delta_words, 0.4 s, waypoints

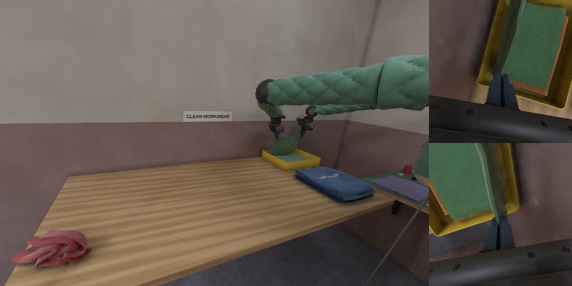R 719 329 1491, -10 97 23, -39 -25 89, 3. L 488 331 1388, 28 87 40, 44 25 -86, 3. Base. Camera 531, 2 28 96, 100 -7 0

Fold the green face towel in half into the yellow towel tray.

R right 14 down 18 near 28 tipnear 1 tipright 1 close 1 L right 14 down 17 near 28 tipnear 1 tipright 1 close 1 B500500500
